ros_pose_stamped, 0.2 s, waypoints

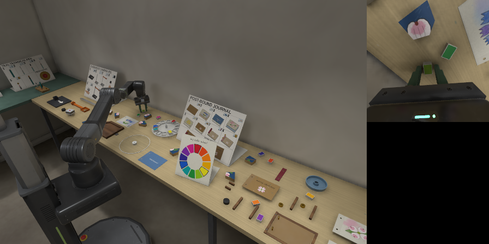R 662 544 21, 4 13 -99, -96 28 0, 34. Base. Camera -40 -1036 928, 48 70 -53, 80 -60 -7
pose: {position: {x: 0.6620, y: 0.5436, z: 0.0207}, orientation: {x: -0.598, y: 0.799, z: 0.041, w: 0.055}}
gripper: {position: 0.0337}
base: {forward: 0.0000, left: 0.0000, turn_left: 0.000}

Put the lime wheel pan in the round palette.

pose: {position: {x: 0.6619, y: 0.5435, z: 0.0207}, orientation: {x: -0.595, y: 0.801, z: 0.040, w: 0.056}}
gripper: {position: 0.0000}
